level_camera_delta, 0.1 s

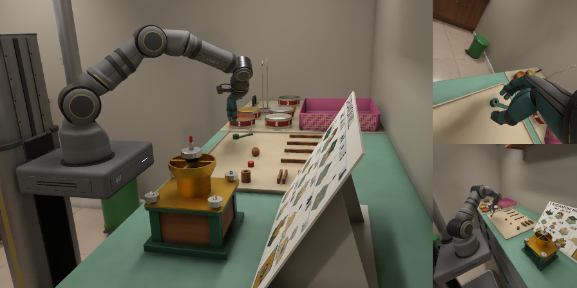R 44 309 1336, -1 100 0, -18 0 98, 35, tips 13 15 104, 20 63 106, 6 63 106. Base. Camera 1203, -2 29 96, 100 6 0

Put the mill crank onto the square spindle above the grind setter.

R507518537500493499501t500500500i500500500m500499500 B500500500
